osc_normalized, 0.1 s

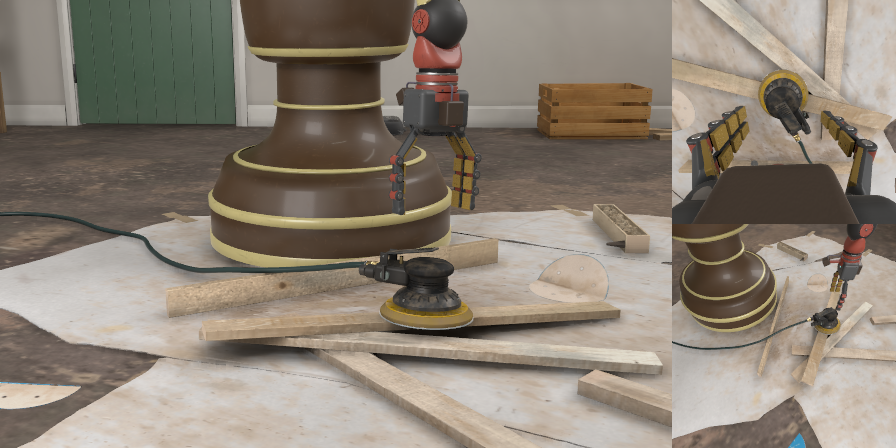R 551 228 218, 6 -2 -100, 63 -78 6, 114. Camera 1802 228 505, -96 -12 -25, -12 99 -1

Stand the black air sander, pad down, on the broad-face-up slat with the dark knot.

[-0.003, -0.004, 0.007, 0.000, 0.000, 0.000, -1.00]
